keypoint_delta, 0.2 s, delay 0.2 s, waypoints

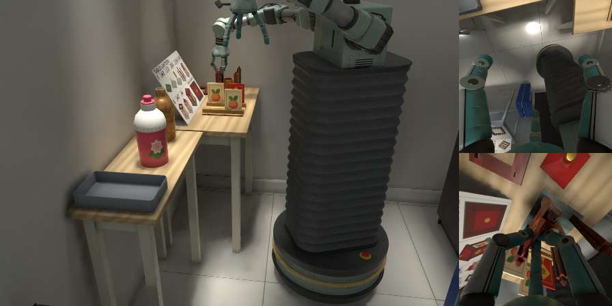R -60 574 2136, -5 100 1, 98 5 -18, 5, tips 0 -13 147, 6 6 147, -8 6 146. L 45 263 1395, 0 100 0, -19 0 98, 142, tips 0 82 147, 71 -41 147, -71 -41 147. Base. Camera 1465, -1 45 89, 100 2 0

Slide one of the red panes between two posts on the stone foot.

R501474500475499505522502496t500489500i513507500m489505500 L500500500499500500499500500
